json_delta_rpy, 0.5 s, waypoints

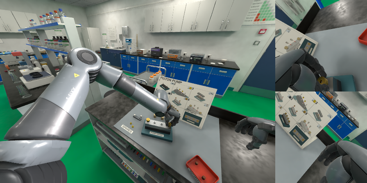R 515 -280 225, 0 0 -100, 100 0 0, 57, tips 17 10 124, 27 83 125, 6 84 125, -16 84 121. L 568 5 109, -5 7 -100, -59 80 9, 14, tips 17 -29 124, 25 -59 124, 6 -61 125, -13 -42 57. Base. Camera 133 37 584, 78 34 -52, 40 -92 0

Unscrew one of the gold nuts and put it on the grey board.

{"right": {"position": {"x": -0.2, "y": -0.8, "z": 0.2}, "rotation": {"roll": 0.0, "pitch": -0.1, "yaw": 0.0}, "thumb": {"thumb_x": 0.1, "thumb_y": -0.3, "thumb_z": 0.0}, "index": {"index_x": 0.1, "index_y": 0.2, "index_z": 0.0}, "middle": {"middle_x": 0.0, "middle_y": -0.4, "middle_z": 0.1}, "ring": {"ring_x": -0.1, "ring_y": -0.4, "ring_z": 0.0}}, "left": {"position": {"x": 2.3, "y": -1.9, "z": 1.2}, "rotation": {"roll": -0.5, "pitch": 0.8, "yaw": 43.9}, "grip": 0.00, "thumb": {"thumb_x": 2.7, "thumb_y": -20.7, "thumb_z": -6.5}, "index": {"index_x": -0.9, "index_y": 6.8, "index_z": -2.2}, "middle": {"middle_x": 0.0, "middle_y": 9.1, "middle_z": -4.8}, "ring": {"ring_x": 0.1, "ring_y": 0.0, "ring_z": -0.1}}}
